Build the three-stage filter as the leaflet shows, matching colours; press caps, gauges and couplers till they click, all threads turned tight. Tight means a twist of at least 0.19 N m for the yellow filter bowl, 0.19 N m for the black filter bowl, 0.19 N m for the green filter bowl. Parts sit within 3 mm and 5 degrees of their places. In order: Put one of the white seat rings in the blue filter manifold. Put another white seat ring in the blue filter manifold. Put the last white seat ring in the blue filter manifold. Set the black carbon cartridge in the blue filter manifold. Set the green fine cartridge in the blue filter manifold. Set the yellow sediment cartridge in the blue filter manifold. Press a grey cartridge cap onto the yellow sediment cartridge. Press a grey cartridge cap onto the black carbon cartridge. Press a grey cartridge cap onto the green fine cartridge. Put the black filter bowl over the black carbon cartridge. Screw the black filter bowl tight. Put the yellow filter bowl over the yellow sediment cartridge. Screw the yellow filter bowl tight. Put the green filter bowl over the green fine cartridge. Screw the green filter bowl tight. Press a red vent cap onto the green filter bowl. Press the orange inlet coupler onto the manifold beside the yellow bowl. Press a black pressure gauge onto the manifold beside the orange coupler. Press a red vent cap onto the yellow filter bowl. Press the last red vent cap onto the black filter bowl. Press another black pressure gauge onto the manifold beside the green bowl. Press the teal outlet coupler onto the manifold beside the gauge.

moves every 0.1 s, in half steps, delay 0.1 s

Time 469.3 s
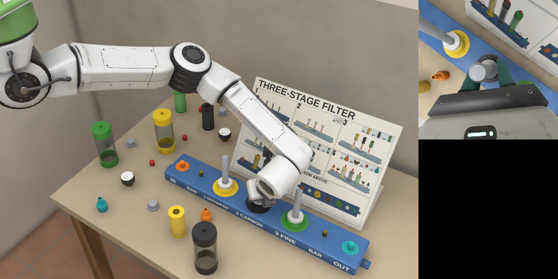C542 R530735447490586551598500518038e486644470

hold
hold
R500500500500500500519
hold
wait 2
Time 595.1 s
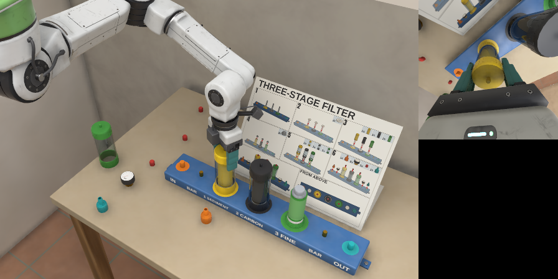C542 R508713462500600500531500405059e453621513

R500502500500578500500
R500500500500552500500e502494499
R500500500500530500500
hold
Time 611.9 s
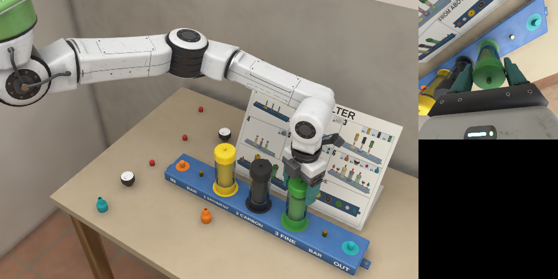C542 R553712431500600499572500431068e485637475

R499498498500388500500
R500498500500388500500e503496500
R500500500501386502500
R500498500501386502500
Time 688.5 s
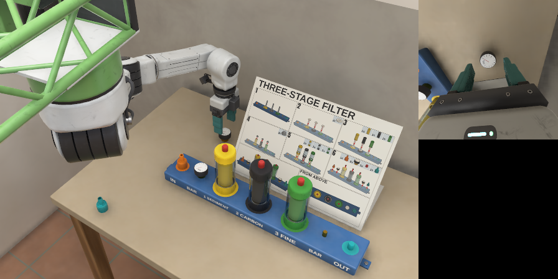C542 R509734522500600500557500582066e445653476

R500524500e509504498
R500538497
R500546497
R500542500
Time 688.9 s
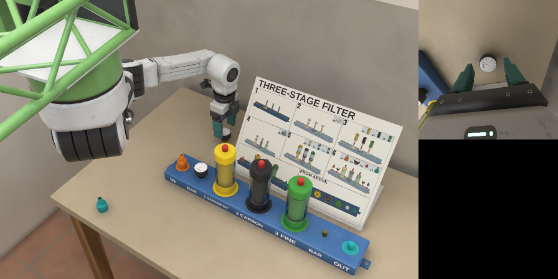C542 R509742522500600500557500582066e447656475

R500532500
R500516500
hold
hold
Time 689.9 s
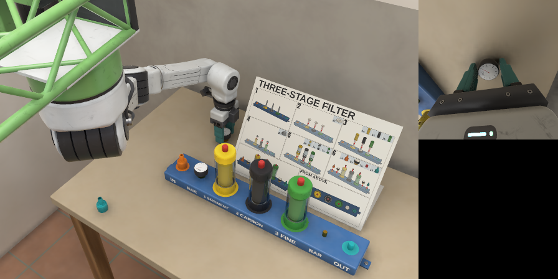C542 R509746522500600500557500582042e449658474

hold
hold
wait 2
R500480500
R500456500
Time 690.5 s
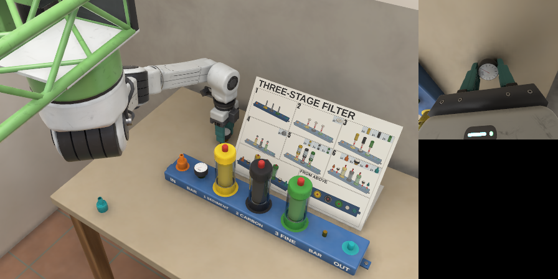C542 R509746522500600500557500582041e448658474

R501426502
R501404502e472450519
R502392499e473442521
R500392494e476444518
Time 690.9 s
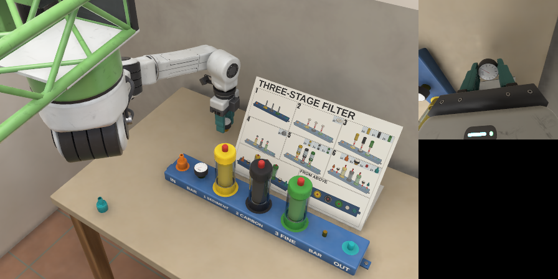C542 R509729522500600501557499582041e442648478

R505394485
R508396472500502500500
R513406451498506501500
R518418436498508501500e484460506
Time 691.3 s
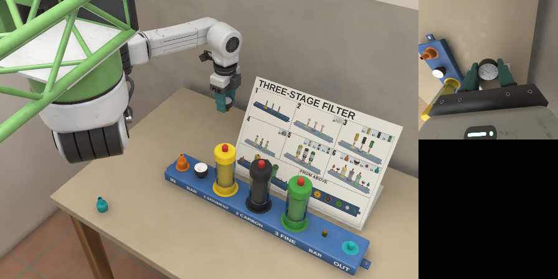C542 R511707518500600501558499581041e437638480

R524436421500510500500e488468505
R529452408499512498500e494482502
R529470400497514500500e504494502
R531478399498514501500e514492504
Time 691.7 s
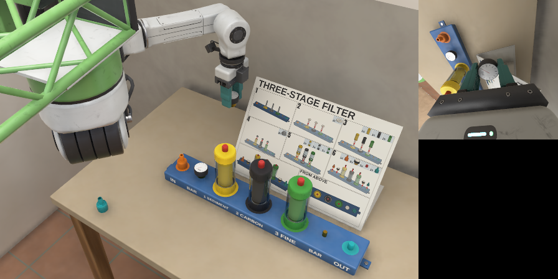C542 R516695500500600500564499577041e436634481

R535484397498512501500
R538488398500512500500
R542490399499514498500
R546488401499514498500
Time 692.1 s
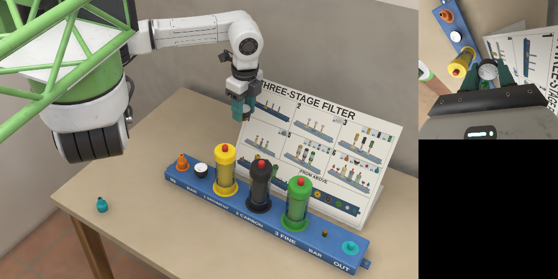C542 R523692479500600501571500570041e442634482

R552488404498514501500e565494504
R554488407498514501500
R559488409500514500500
R561488412500512500500
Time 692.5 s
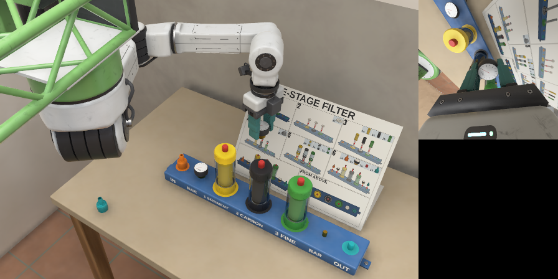C542 R534689459500600500578500562041e458633482

R567488415500512500500
R572490418499514498500e598490481
R575492421499514498500
R573498423500512500500
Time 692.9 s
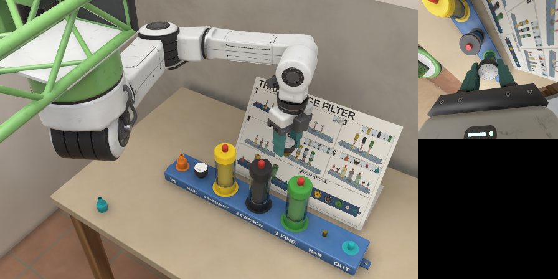C542 R549687441500600500584500554041e478632478

R573512423500512500500
R572528427499512498500
R562552438500512497500e569524458
R550574451502510499500e555530460
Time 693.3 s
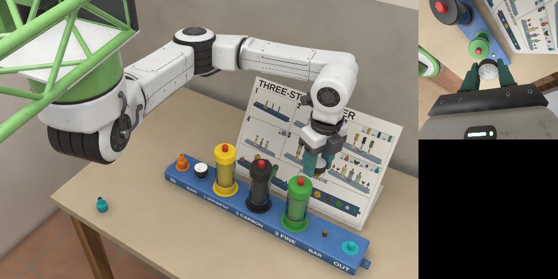C542 R564691425500600500588501547041e497635469

R533590465e535542467
R520600480499502498500e513554475
R506604492e501556480
R502600499e498548483
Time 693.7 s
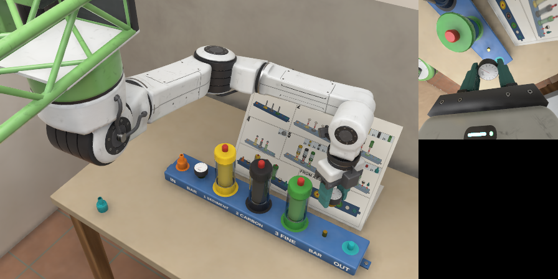C542 R571711418500600500590500543041e502646462

R498578501e497538487
R498552501
R498526501
hold
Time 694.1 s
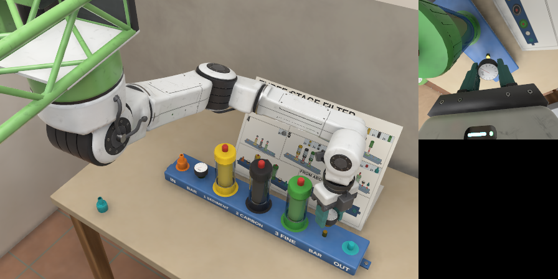C542 R571726418500600500590500543041e501652460

hold
hold
hold
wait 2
R500516500
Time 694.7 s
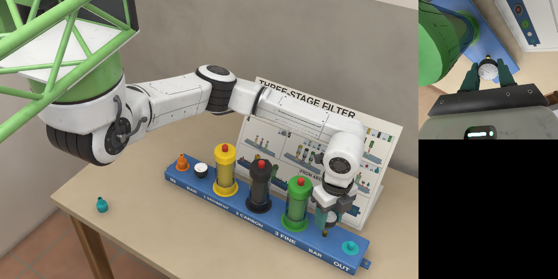C542 R571726418500600500590500543041e501652460

R500532500
R500538497
R500532497
R499526498
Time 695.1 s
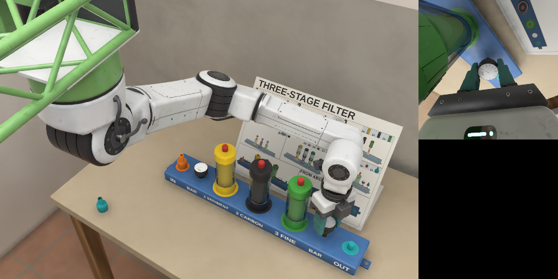C542 R571733418500600500590500543041e501656458

R498522501
R500522500
R500522500
R500524500
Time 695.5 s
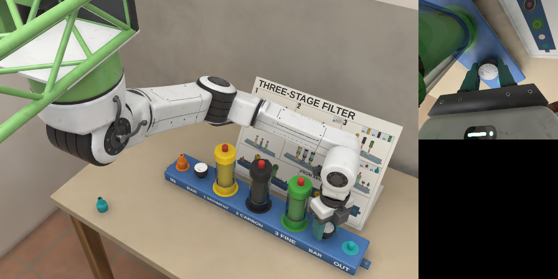C542 R571737418500600500590500543041e501658457

R500532500
R500532500
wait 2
R500522500
R500514500
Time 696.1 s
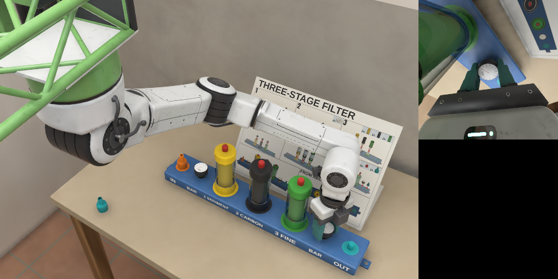C542 R571738418500600499590500543041e501658457

R500504500
R500498500e504490502
R500496500e506490500
hold
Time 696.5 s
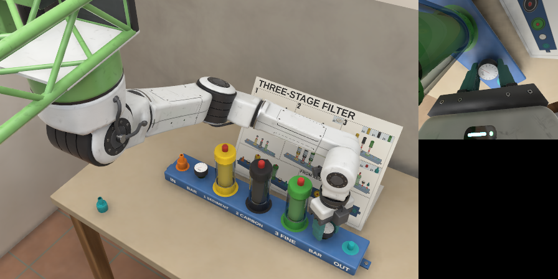C542 R571738418500600500590500543040e501657457

hold
R500496500501502502516
hold
R500496500500500500500
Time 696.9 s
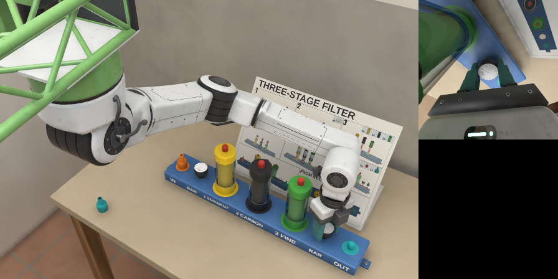C542 R571738418500600500590500543041e501657457

hold
hold
hold
hold
hold
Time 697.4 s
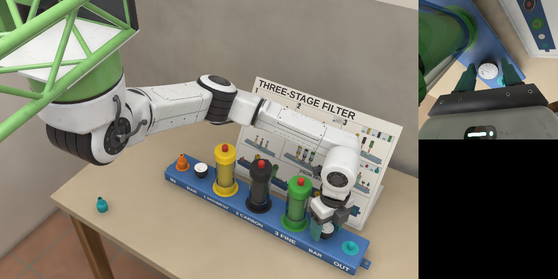C542 R571737418500600500590500543056e501657457

R500480500
R500456500
R500426500
R500406500
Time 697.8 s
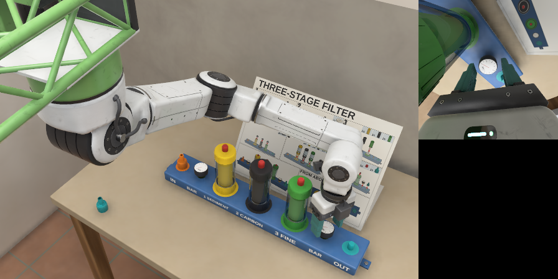C542 R571729418500600500590500543056e501653460

R498392501e504444523
R493392501e504438523
R477396504
R458406507
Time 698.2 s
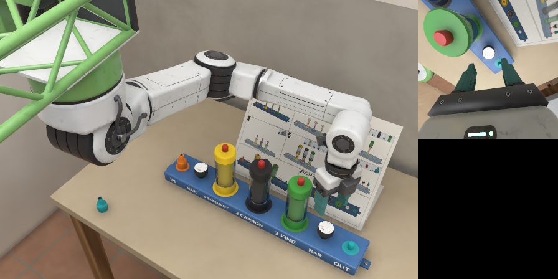C542 R569706419500600500590500543056e500641465

R434426515
R411450520
R398478523e419488541
R395498523
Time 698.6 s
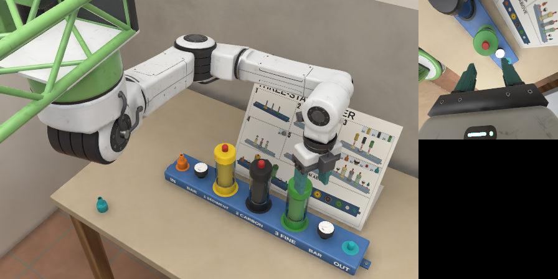C542 R551694423500600500590500543056e486637474

R394512521
R392522523
R395526523
R395528523e394506513
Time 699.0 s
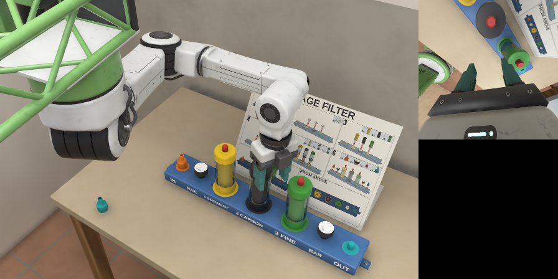C542 R529698427500600500590500543056e464640479

R397528521
R395526523
R397526521
R395526523
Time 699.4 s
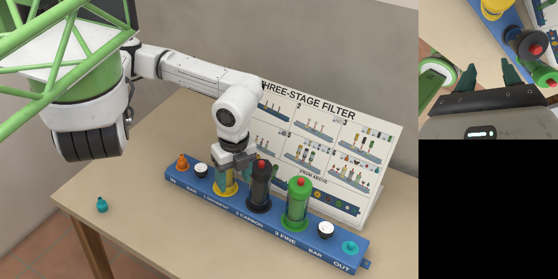C542 R507704432500600500590500543056e439641480

R395528523
R395528523
R398526523e372470457
R398526523
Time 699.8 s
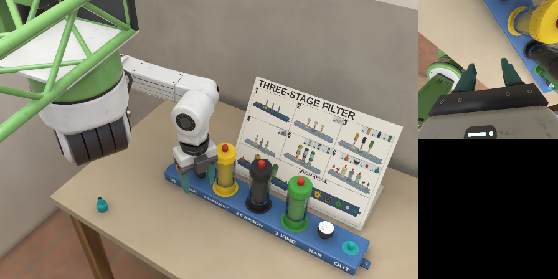C542 R484710437500600500590500543056e411637472

R397526521
R395526523e373486409
R395526523e370504385
R395526523e385500378
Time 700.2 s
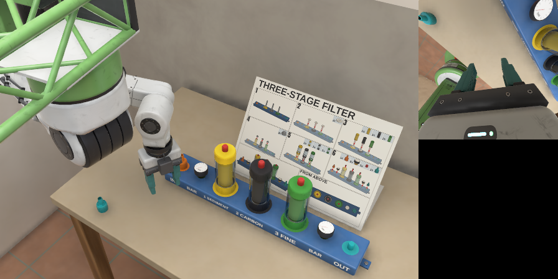C542 R462716442500600500590500543056e384633453

R397528521e408474392
R398528523
R398530523
R398532523
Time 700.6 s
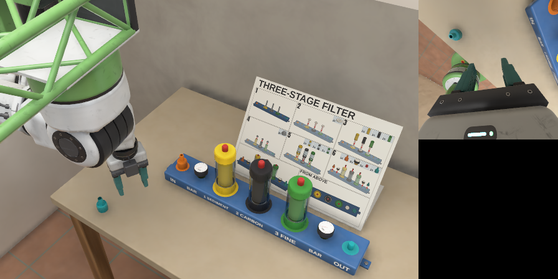C542 R440722447500600500590500543056e368626433

R399534522
R406536521
R431536515
R460532509
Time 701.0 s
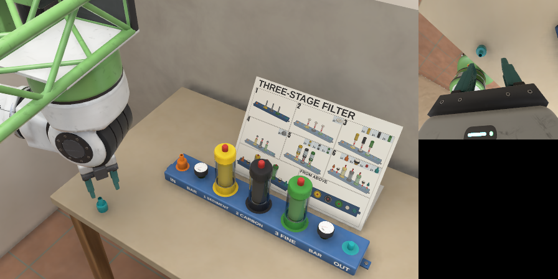C542 R421730451500600500590500543056e362621422

R484518503
hold
hold
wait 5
R500516500
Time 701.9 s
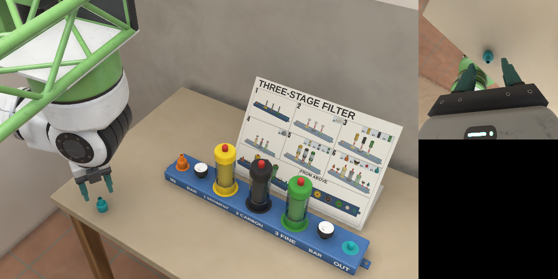C542 R419732451500600500590500543056e362622421

R500534500
R498550501
R500558500e505554496
R500554500e501558483
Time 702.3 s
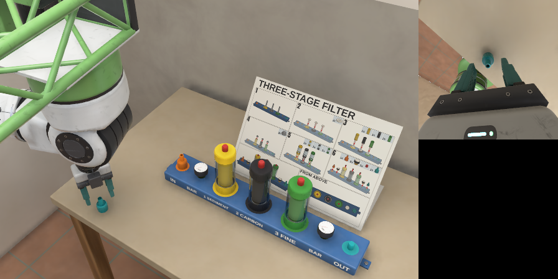C542 R419740451500600500590500543056e363630421

R500542500e503558476
R500524500e499536477
Re499514490
hold
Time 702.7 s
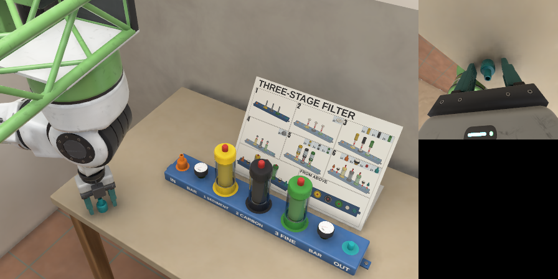C542 R419748451500600500590500543056e363638418

R498498501500500500461
hold
hold
hold
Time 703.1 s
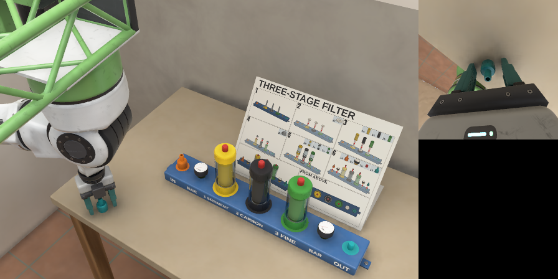C542 R419748451500600500590500543050e363638418

hold
hold
hold
hold
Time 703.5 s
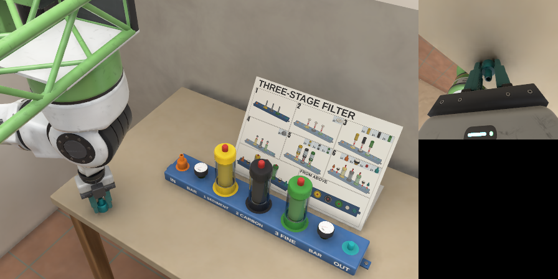C542 R419748452500600500590500543029e363638418

hold
hold
R507482496
R521464490
R547454478
